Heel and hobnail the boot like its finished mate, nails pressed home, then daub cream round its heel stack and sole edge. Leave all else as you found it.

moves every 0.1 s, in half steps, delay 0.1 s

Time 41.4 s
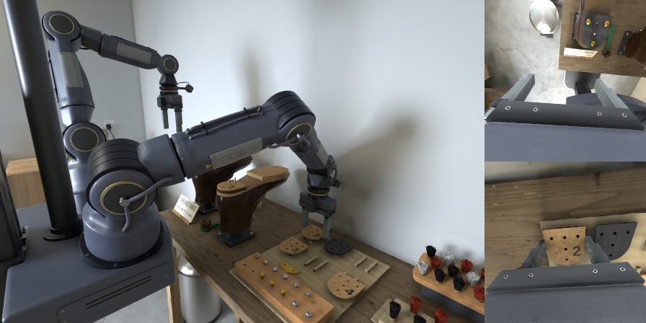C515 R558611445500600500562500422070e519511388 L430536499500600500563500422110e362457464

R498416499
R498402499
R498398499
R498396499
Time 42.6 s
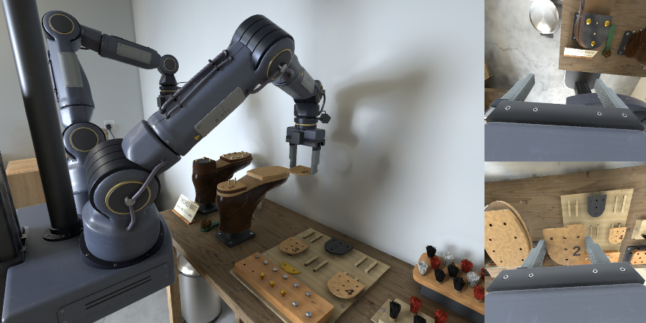C515 R539558445500600500562500422070e502478377 L430536499500600500563500422110e363457464

R400494500
R401494501
R400494500
R400496500e474480493
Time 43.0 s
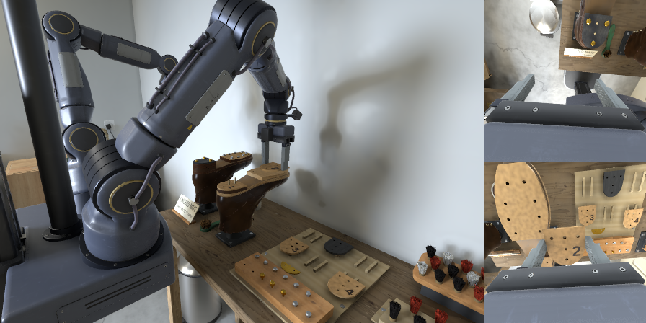C515 R517556445500600500562500422070e495470374 L430536499500600500563500422110e363457464

R397496501e477482496
R402498500
R417512499
R438528498
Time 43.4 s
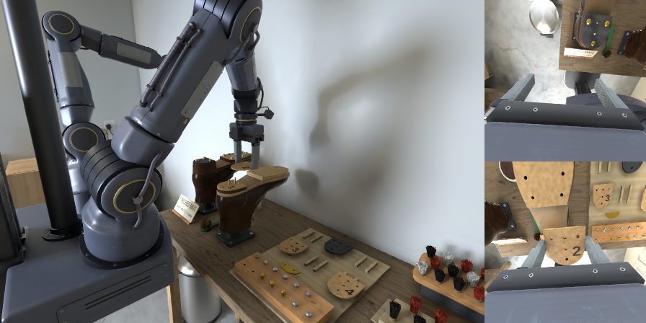C515 R495556446500600500562500422070e490466374 L430535499500600500563500422110e363457464

R466532498
R488526500
R498516499
hold
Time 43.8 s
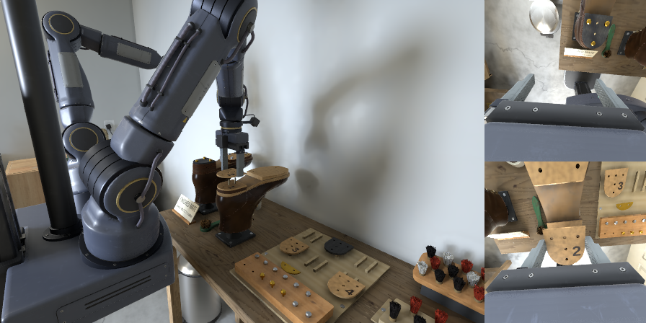C515 R489563446500600500562500422070e490467377 L430536500500600500563500422110e363457464

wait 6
R499500497
hold
hold
hold
R498508499
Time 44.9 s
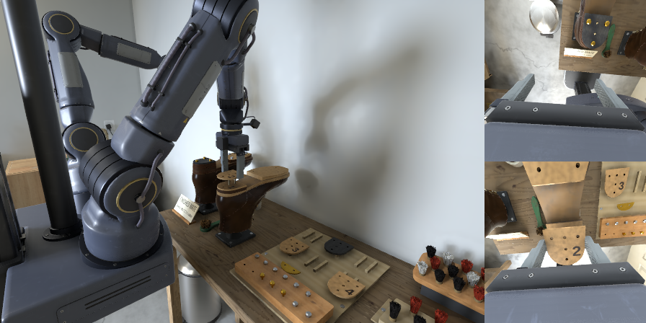C515 R489563446500600500562500422070e490467376 L430536499500600500563500422110e363457464

R498516499
R499518497
R499518497
R498522499
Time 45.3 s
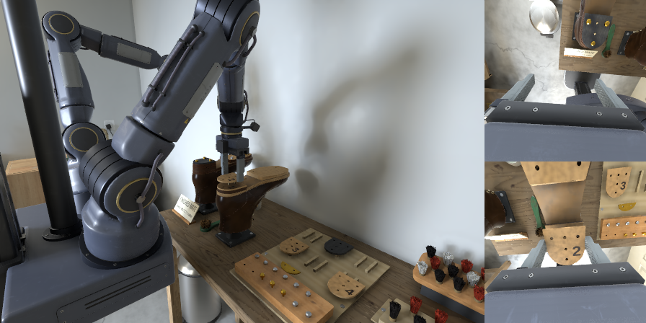C515 R489567446500600500562500422070e491468378 L430536500500600500563500422110e363457464

R498524499
R498516499
R499504497
hold
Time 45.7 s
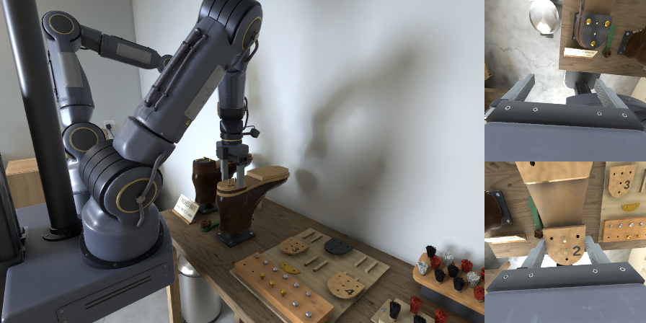C515 R489571446500600500562500422070e492469380 L430536500500600500563500422110e363457464

hold
R499500497500500500511
hold
hold
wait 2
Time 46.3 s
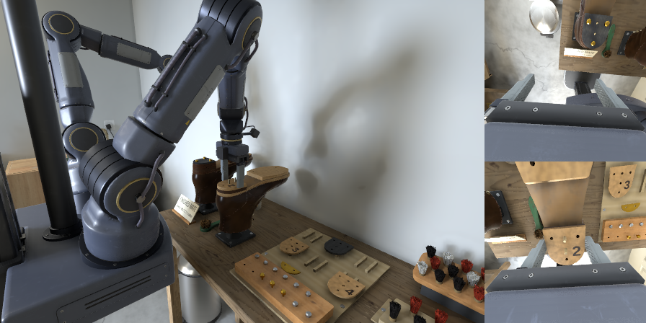C515 R489571446500600500562500422081e492469380 L430536500500600500563500422110e363457464

hold
R498490499
R498478499
R501460498
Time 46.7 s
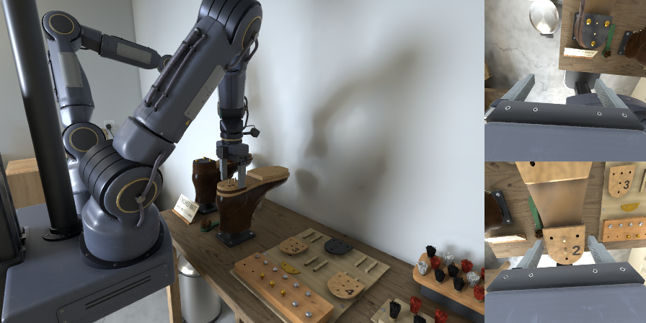C515 R489570446500600500562500422081e492469380 L430536500500600500563500422110e363457464

R505438496
R520428491500500500497
R544428482
R567450475
